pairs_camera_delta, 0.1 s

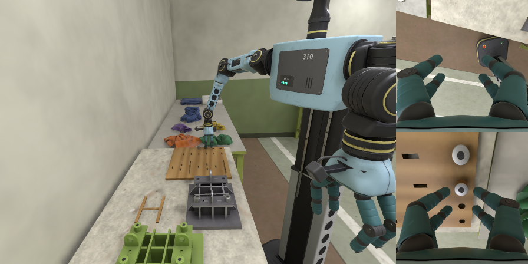R 74 85 1354, 4 94 34, 2 -34 94, 36, tips 18 -26 131, 19 26 131, -19 26 131, -19 -26 131. L 253 155 339, 3 94 34, -20 -33 92, 63, tips 19 39 131, 19 -40 131, -19 -40 131, -19 40 131. Base. Camera 583, -3 -94 -35

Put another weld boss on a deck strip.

R: position x=+1 y=+12 z=+5 rotation rx=+0.4 ry=-0.2 rz=+0.1 thumb thumb_x=+0 thumb_y=-1 thumb_z=+0 index index_x=+0 index_y=+1 index_z=+0 middle middle_x=+0 middle_y=+0 middle_z=+0 ring ring_x=+0 ring_y=+0 ring_z=+0 | L: position x=+0 y=+0 z=+0 grip=-1 thumb thumb_x=+0 thumb_y=+0 thumb_z=+0 index index_x=+0 index_y=+0 index_z=+0 middle middle_x=+0 middle_y=+0 middle_z=+0 ring ring_x=+0 ring_y=+0 ring_z=+0 | base forward=+0 left=+0 turn_left=+0.0
